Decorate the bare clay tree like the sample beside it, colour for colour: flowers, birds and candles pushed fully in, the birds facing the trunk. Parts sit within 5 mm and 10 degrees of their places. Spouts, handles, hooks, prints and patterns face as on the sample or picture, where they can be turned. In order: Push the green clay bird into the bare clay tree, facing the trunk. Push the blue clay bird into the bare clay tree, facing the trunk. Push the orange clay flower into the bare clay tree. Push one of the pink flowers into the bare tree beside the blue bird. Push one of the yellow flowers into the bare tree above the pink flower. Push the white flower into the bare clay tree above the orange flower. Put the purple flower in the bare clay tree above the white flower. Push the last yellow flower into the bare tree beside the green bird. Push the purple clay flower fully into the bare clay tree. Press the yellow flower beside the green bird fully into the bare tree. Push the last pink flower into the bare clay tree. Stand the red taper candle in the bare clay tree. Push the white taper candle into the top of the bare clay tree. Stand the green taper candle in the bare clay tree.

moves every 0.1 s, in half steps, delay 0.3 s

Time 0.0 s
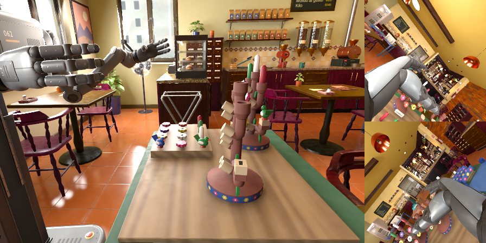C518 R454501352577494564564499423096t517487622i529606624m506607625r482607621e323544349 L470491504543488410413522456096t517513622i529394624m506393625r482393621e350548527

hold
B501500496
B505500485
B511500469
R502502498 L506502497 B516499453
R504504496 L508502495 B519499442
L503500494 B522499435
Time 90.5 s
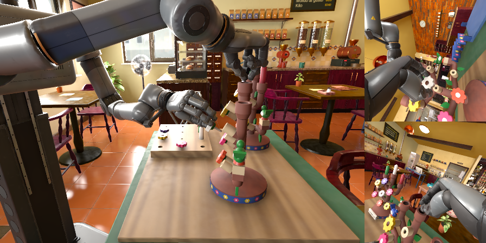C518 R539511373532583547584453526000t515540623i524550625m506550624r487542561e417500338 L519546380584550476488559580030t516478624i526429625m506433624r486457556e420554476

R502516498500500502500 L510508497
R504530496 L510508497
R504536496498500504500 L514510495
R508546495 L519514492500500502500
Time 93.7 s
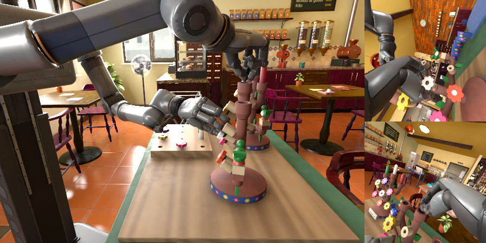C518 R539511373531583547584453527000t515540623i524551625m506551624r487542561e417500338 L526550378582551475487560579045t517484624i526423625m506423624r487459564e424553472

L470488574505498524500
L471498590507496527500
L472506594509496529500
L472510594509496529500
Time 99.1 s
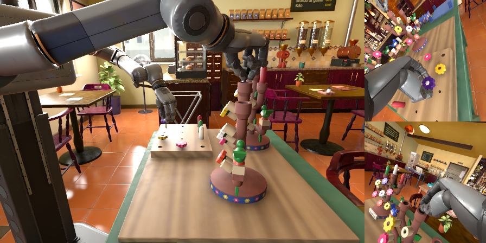C518 R539511373531583547584453527000t515540623i524551625m506551624r487542561e417501338 L485565459509600501443504582030t516479623i526431625m506435624r487458557e408501543

L540446421493504471500t503477494i499514496m500509496
L538448420491504469500t504474493i499516496m500511496
L533450416491506469500t504470491i499517495m500512495
L531452414493506471500t504467489i498519494m500513494
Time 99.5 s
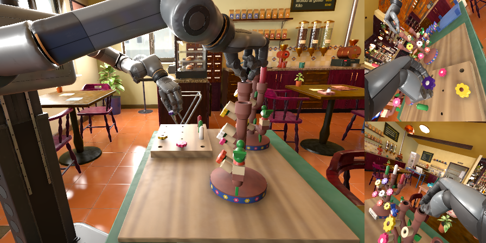C518 R539511373531583547584453527000t515540623i524551625m506551624r487542561e417501338 L494552443530595496449520584030t516479623i526431625m506435624r486457556e416509539

L529454414493504471500
L529454412491504471500
L525456411491506471500m500513495
L523458409493506469500
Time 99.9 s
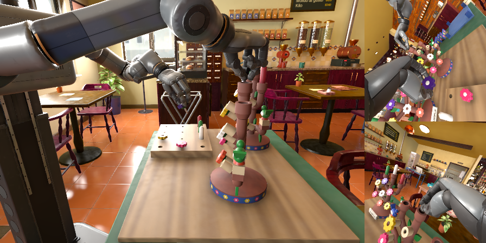C518 R539511373531583546584453527000t515540623i524551625m506551624r487542561e417501338 L503541425550586490458535584029t516479623i526431625m506435624r486457556e427522528

L523462409493504469500
L522464407493506471500
L523472409493506473500
L523480417493504473500
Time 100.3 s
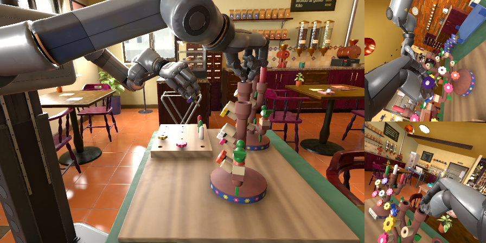C518 R539511373531583547584453527000t515540623i524551625m506551624r487542561e417501338 L510530405568572483471547583029t516479623i526431625m506435624r486457556e436533511

L526494439494504479500
L524506463495502486500
L517506486
L506502497t504475493i499516495m500510496
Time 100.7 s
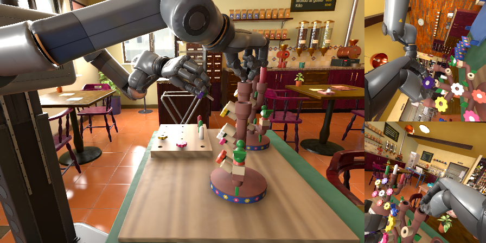C518 R539511373531583547584453527000t515540623i524551625m506551624r487542561e417501338 L516524385581555478485556582029t516479623i526431625m506435624r486457556e441540492

L502500502500502498500t504478495i499514496m500509497
L500502502
L500502502500500500500t503477494
hold
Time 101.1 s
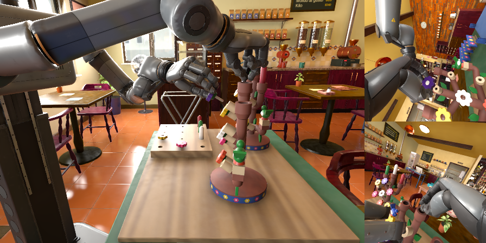C518 R539511373531583547584453527000t515540623i524551625m506551624r487542561e417501338 L520524379584549476489558581029t516479623i526431625m506435624r486457556e440543486

hold
L506504501498504500500
L512508501498508500500
L514508501498506500500
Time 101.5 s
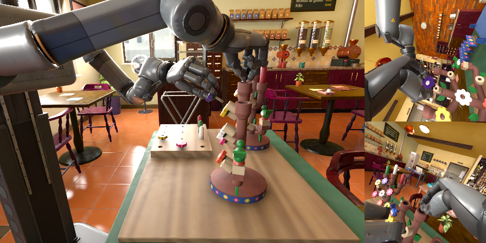C518 R539511373531583547584453527000t515540623i524551625m506551624r487542561e417501338 L520524379584549475490558581030t517479623i526431625m506435624r486457556e440543486

R500502500 L512506499
R502516498 L512508497
R504528498498500502500 L512508495
R506536495498500504500 L514510495
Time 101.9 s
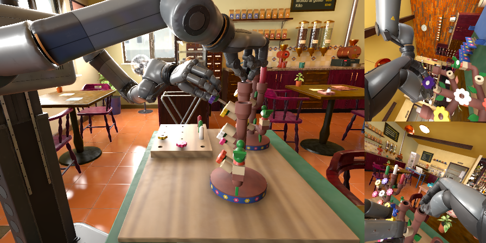C518 R539511373531583547584453527000t515540623i524551625m506551624r487542561e417501338 L522526379583549472493559580030t517479623i526431625m506435624r486457556e441542487

R508546495499500506500 L519516494
R509548493 L525518491
L529522491t502474493i499516495m500510496
R509546493 L529522491t503470491i499518494m500511495
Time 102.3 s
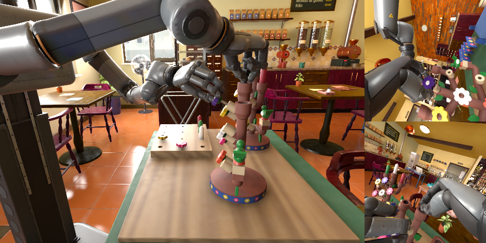C518 R539512373532583546584453527000t515540623i524551625m506551624r487542561e418501340 L524527379583548471493560580030t517479623i526431625m506435624r486457556e441542486

L529520491502498504500t503467490i498519494m500513495
R509546491 L529520493
L531524493m500512495
Lt505468489
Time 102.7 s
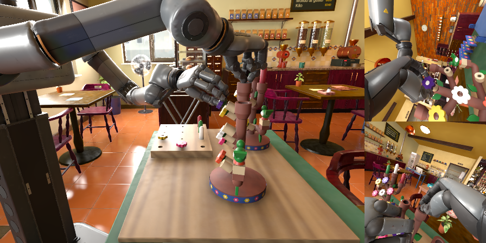C518 R539513374532583546584452527000t515540623i524551625m506551623r487542561e418500340 L527529378583548471493560580029t516479623i526431625m506435624r486457556e441543483

hold
L510514495
L491494495498502498500t504478492i498522493m500509497
L490492497t503480493i498521493
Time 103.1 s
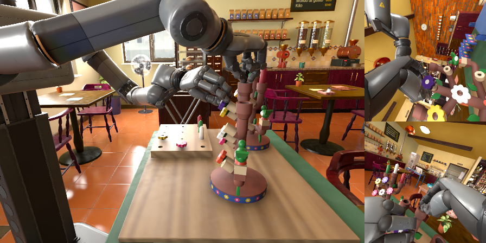C518 R539513373533583546583452527000t515540623i524551625m506554624r487542561e418501340 L528529378583548472492559580027t514478623i526430625m506437623r486457556e442542482

L495494494t503482494m500505499
Lt503489498i499516496m500499502
Lt503496500i499512497m500495503r500499499
Lt502499501i499510498m500493504
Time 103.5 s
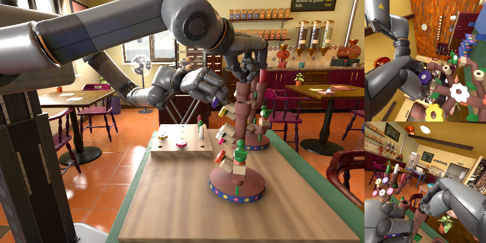C518 R539513374532583546584453527000t515540623i524551625m506550622r487542561e418501340 L529530378583548472492560580004t516463619i525437623m506449618r486457556e441543482

Lt502496500
Lt501493499i499508498r500500501
hold
hold
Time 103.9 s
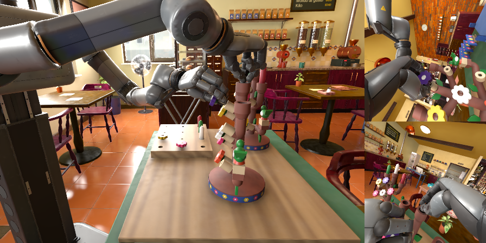C518 R539513374532583546584453527000t515540623i524551625m506550622r487542561e418501340 L527529378583548472493560580009t516468622i525438624m506447621r486457555e441543482

L515510492
L517512490
L519512488t502490497m500501499
L517514490t502487497i499509498m500502499
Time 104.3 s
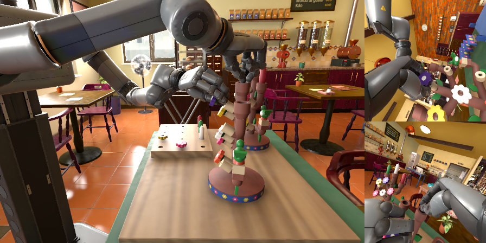C518 R539512375532583546584453527000t515540623i524551625m506550622r487542561e418501340 L528529378583548472493560580011t515470622i525439624m506445622r486457556e441543482

Lt503484495i499510497m500504498
Lt503481494i499513496m500505498
L515510494t504479493i499515495m500505498
Lt504476491i499517494m500505497
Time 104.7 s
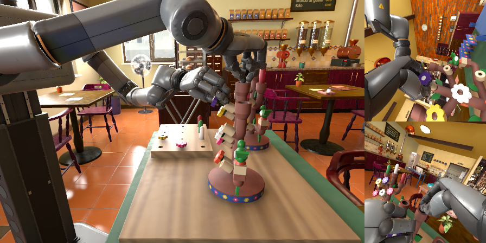C518 R539512374532583546584453527000t515540623i524551625m506550622r487542561e418501340 L528530377583548472493560580010t515469622i525439624m506445622r486457556e441543481

Rt500503499 Lt504477491m500503498
R511544487 Lt503485495i499511496m500501499
R509534489 Lt501497499i500503499m500498501
R507522491500500504500 L513510493500500500500t500502501i500501500m500497502
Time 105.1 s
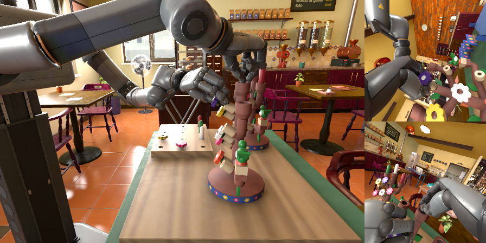C518 R539512374532583546584453527000t515540623i524551625m506550622r487542561e418501340 L528530377583548472493560580006t515467621i525438624m506451619r486457556e441543481

R503506494502500502500 L512508495t500502500i500499500m500496501
R502494496 L508506497t501502500i500499500m500496501
R502490498502500500500i500497499m500498500 Lt501502500i500498500m500496501
R498490504i500498499m500499499 L498500502t501508501i501493500m500489502r500501502
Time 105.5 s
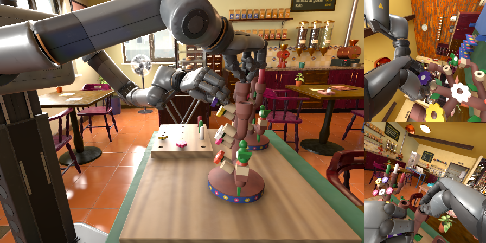C518 R539512374531583546584453527000t515540623i524551625m506550622r487542561e417501339 L529530377583548471493560580006t514467621i525437624m506451619r486457556e441543481

R496496504 Lt502516502i501488501m500480504r500502506
Lt502518502i501486501m500479504r500503506
Rm500499500 L502502500t502511501i501490500m500482503r500502507
Lt501503500r500501505
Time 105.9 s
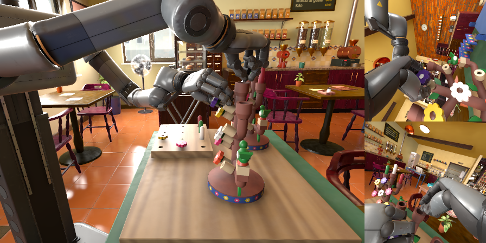C518 R540511373531583547584453527000t515540623i524550625m506550624r487542561e417501338 L530531376583548472493560580013t514471622i525435624m506447620r486457556e441543481

Rm500499500 Lm500492501
Lm500492501r500500502
hold
L500498500m500494501
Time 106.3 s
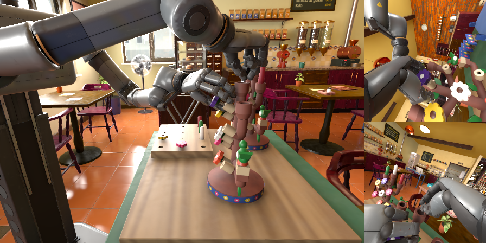C518 R539511373531583547584453527000t515540623i524551625m506550624r487542561e417501338 L530531377583548471493560580047t517487623i526421625m506426623r487460565e441543481

R500502498 L490492501500498500500m500494501
L480484504500496500500m500494501
L473482507500496500500m500498500
L471484509502494500500m500502500
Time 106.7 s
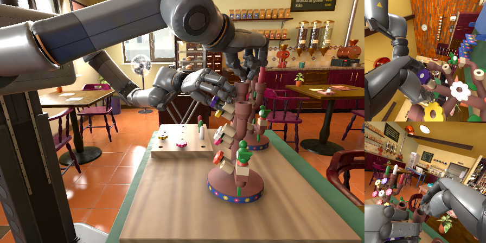C518 R539511373531583547584453527000t515540623i524551625m506550624r487542561e417501339 L529531377583548472493560580049t517486623i527420624m506421624r487460567e441543481

L475486509m500503500
L481488506500496500500m500503500
L488494503
L496498500
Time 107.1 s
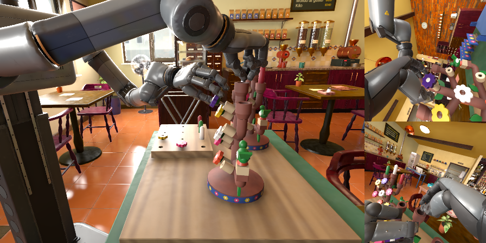C518 R539511373531583547584453527000t515540623i524551625m506550624r487542561e417501338 L524527378584548475490559580051t517486623i527420624m506417625r487460567e439544483

hold
hold
hold
hold
L498498500
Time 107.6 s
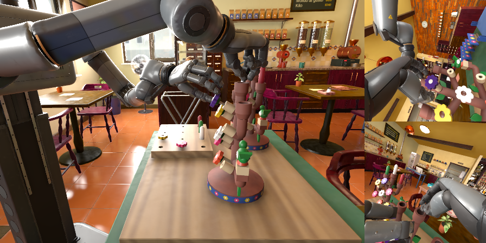C518 R539511373531583547584453527000t515540623i524551625m506550624r487542561e417501338 L522526379584548476489559580050t517486623i527420624m506420625r487460567e438545484

L496498502
L494496503
L492496505
L494496503
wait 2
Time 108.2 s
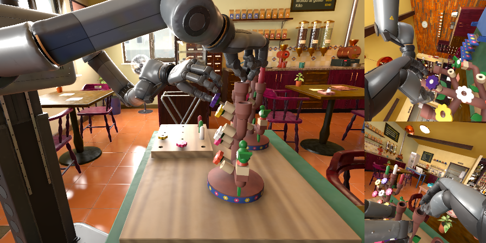C518 R539511373531583547584453527000t515540623i524551625m506550624r487542561e417501338 L521525379584548476489559580050t517486623i527420624m506420625r487460567e438545484

hold
R494500499500488500500 Lt500495500i499505500m500506500
R488500499500478500500 Lt500489500i499511500m500511500
R492510501500484500500 Lt500488500i499512500m500512500
R500524500500494502500 L502502500t500489500i499511500m500512500
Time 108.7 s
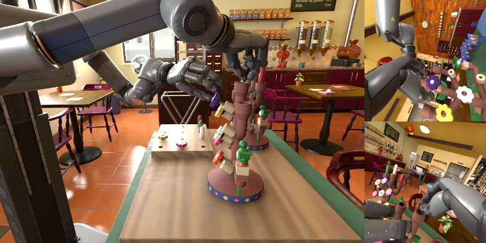C518 R539511373531583547584453527000t515540623i524551625m506550624r487542561e417501338 L520525380584548476489559580050t517486623i527420624m506420625r487460567e438545484

R504530498498498504500 L504504500t500491500i499511500m500511500
R504540496 L506504497t500492500i500504500m500505500
R506544495 Lt500498500i500505500m500504500
R507546493 Lt500497500i500499500m500502500
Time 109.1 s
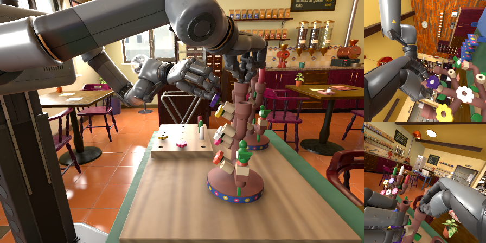C518 R538512373527582550580452536000t515540623i524551625m506550623r487542561e419499341 L520525380584548476489559580026t517475623i525432624m506432625r487460567e438545484

Lt501497499i500503499m500503499
R507546493499502508500 Lt501487496i499507498m500507497r500500497
Lt501490497
Li500505499m500504499r500500497
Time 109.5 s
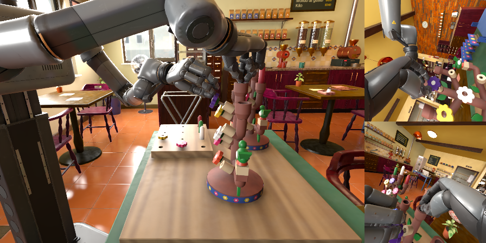C518 R537513374527582550580452537000t515540623i524551625m506551622r487542561e419498342 L520524380585548476489560580014t517469624i525438625m506439625r487460567e438545484

Li500502500r500500497
Lt500499500i500501500r500500497
Lt499508503i500496502m500495502r500500504
Lr500500505
